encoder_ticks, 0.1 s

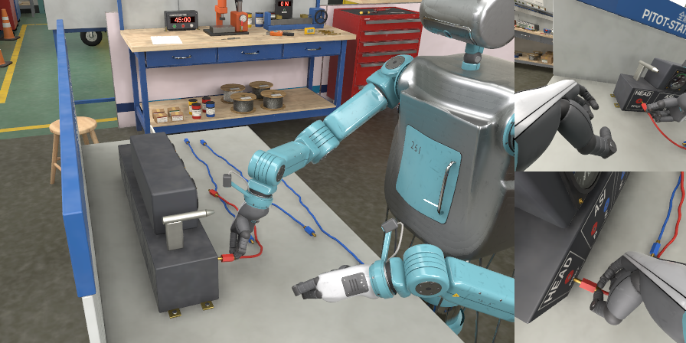R joints 62 0 -49 61 31 -85 147, 626 3 51, 39 65 -65, 0 -71 -71, 0, tips 16 36 107, 19 54 108, 7 45 64. L joints 21 36 -11 107 61 -51 46, 540 195 116, 15 -81 -57, -98 -18 0, 24, tips 16 -19 106, 17 -74 107, 6 -44 74. Torso joints 328. Base. Camera 908 838 710, -33 -84 -44, -93 36 2
2755,2048,1490,2744,2406,1085,3722,0,16,36,107,19,54,108,7,45,64,2286,2458,1925,3262,2736,1467,2572,24,16,-19,106,17,-74,107,6,-44,74,328,0,0,2048

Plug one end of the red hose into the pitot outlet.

2758,2044,1491,2731,2406,1091,3718,0,18,41,105,19,50,106,7,45,64,2286,2458,1925,3262,2737,1467,2572,24,16,-19,106,16,-73,108,6,-44,75,328,0,0,2048
